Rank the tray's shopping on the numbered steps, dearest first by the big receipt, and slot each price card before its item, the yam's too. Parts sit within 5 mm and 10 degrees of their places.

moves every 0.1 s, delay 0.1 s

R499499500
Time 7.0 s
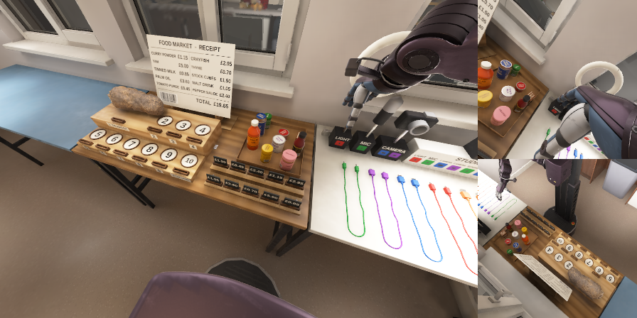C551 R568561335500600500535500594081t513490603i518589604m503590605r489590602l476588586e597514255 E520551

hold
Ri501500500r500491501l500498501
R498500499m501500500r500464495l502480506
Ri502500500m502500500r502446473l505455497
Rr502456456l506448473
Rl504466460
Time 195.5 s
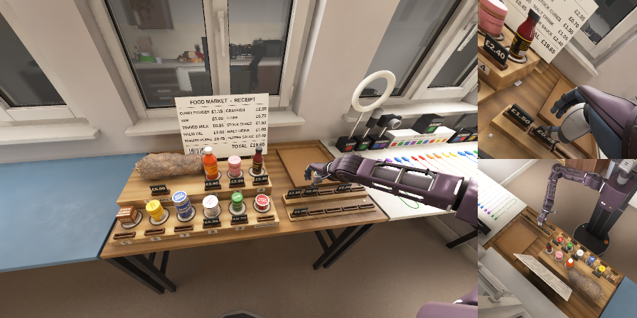C540 R571619355498600506488494599022t513522605i520557606m506556606r491534556l482533550e607554274 E492540

R508517503501500499500
R501510500
R499504499
hold
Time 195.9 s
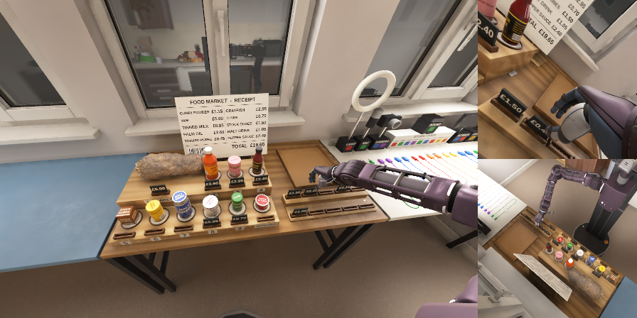C540 R577626357499600507488493599022t513522605i520557606m506556606r491534556l482533550e606556275 E492540

hold
hold
hold
R498499500
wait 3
R499510499
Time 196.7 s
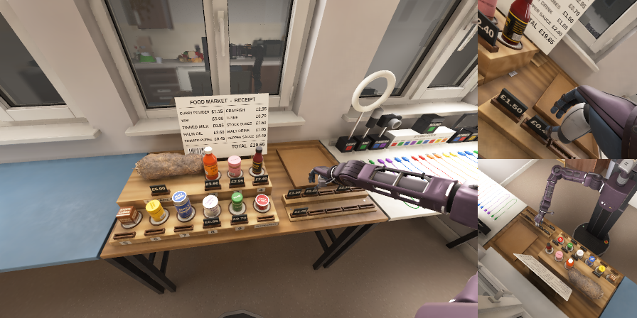C540 R576626357499600507488493599022t513522605i520557606m506556606r491534556l482533550e606556275 E492540

R498519500t500506500i500493500m500494500
R499523500
R499518500t500506500i500492500m500494500
R499510499t500506499i500492499m500494499
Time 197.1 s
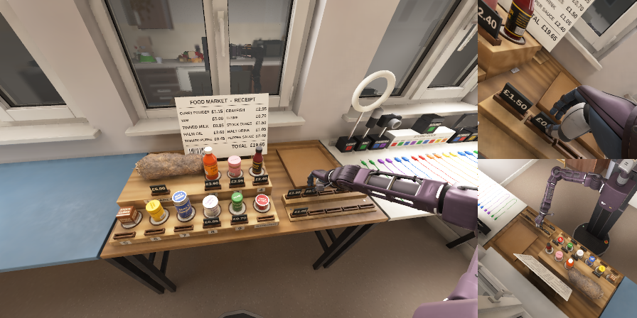C540 R576632357499600507488493599014t513526605i520552606m506552606r491534556l482533550e605558277 E492540

R499503499t500506499i500492499m500494499
Rt500505500m500494500
Rt500499500i500499500m500495500
Rt500504499i499497499m499499499
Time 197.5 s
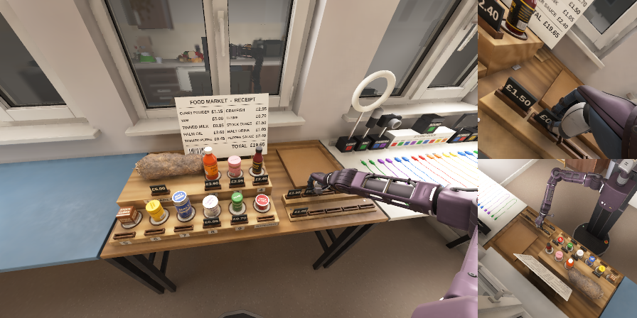C540 R576634357499600507488493599003t513530605i521545606m506546605r491534556l482533550e605559278 E492540

Rt501510496i498495498m499498497r500500498l500500498
Rt502517494i498493497m499496497
Rm500495497r500500497
R499497499i498492497m500494497l501500498
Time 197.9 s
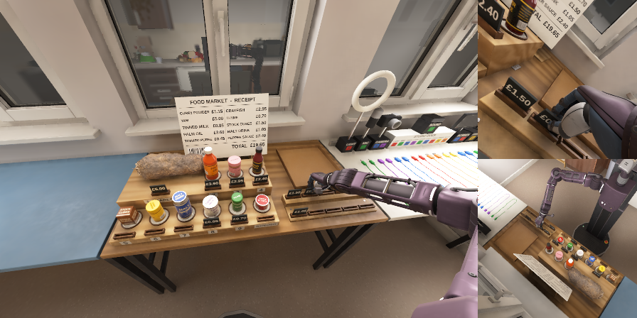C540 R576634357499600507488493599001t513531604i520544606m505545605r491534554l482533549e605559278 E492540

R499487499r500500498
R499475499r500500498l501500498
R497462498
R492456496r500500498l500500498
